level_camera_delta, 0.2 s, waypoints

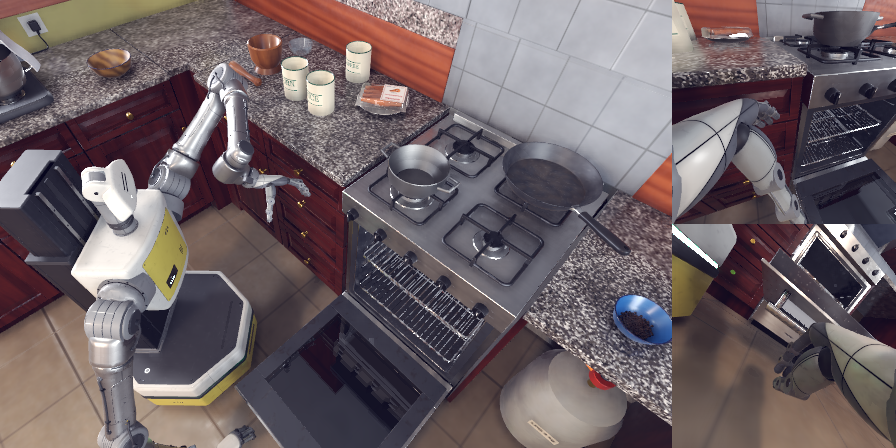R -340 1638 269, 44 82 37, 63 -57 52, 5, tips 17 40 134, 25 61 135, 7 62 135, -11 62 132. L -147 908 802, 40 82 -41, -71 1 -70, 104, tips 7 27 125, 24 -128 124, 6 -129 125, -11 -130 121. Camera 1732, 0 78 63, 100 0 0

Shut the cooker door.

R500500500500500500499t500500499i500500500m500500500 L501500500500500500500t500501500m501500500
